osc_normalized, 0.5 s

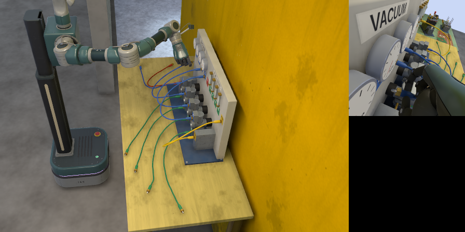R 708 -173 224, 37 1 -93, 1 -100 0, 1, tips 18 35 105, 22 57 108, 6 46 62, -10 43 56, -22 42 51. Base. Camera 345 -1707 1295, 14 72 -68, 99 -15 5

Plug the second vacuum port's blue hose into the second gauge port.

[0.035, -0.003, 0.000, 0.000, 0.000, 0.000, 1.00, -0.004, -0.007, 0.005, -0.007, 0.009, 0.006, 0.000, 0.000, 0.000, 0.000, 0.000, -0.006, 0.000, 0.000, 0.000, 0.000, 0.000, 0.000]
